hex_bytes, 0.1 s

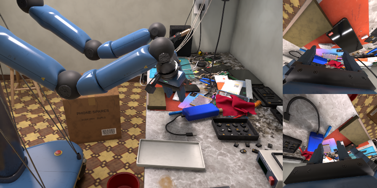R 127 391 727, 30 88 37, -77 0 63, 44. L 142 406 889, 34 89 -31, 72 -4 69, 87. Camera 474, 0 47 88, 100 0 0

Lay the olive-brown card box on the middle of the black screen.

8008008008008008008FF80D73F7E98C8831995128
